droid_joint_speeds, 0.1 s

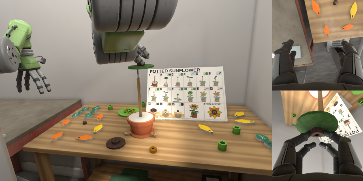R joints -39 -7 65 62 76 148 99, 513 -52 349, 41 -49 -76, 77 64 0, 28, tips 18 -22 147, 18 22 146, -18 12 144, -18 -12 144. L joints 42 -38 79 73 64 -152 112, 325 419 247, 0 0 -100, 0 -100 0, 126, tips 18 74 147, 18 -74 147, -18 -74 147, -18 74 147. Torso joints 795. Base. Camera -149 -307 402, 88 40 -26, 39 -92 -7

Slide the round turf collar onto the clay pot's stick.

[-0.08, 0.09, -0.15, 0.02, 0.02, -0.04, 0.18, 0.90, 0.000, 0.012, -0.011, 0.000, -0.029, -0.010, 0.000, -0.026, -0.010, 0.000, 0.019, -0.010, 0.00, -0.01, 0.01, 0.01, 0.00, 0.00, 0.00, 0.00, 0.000, 0.000, 0.000, 0.000, 0.000, 0.000, 0.000, 0.000, 0.000, 0.000, 0.000, 0.000, 0.000, 0.000, 0.000, 0.00]
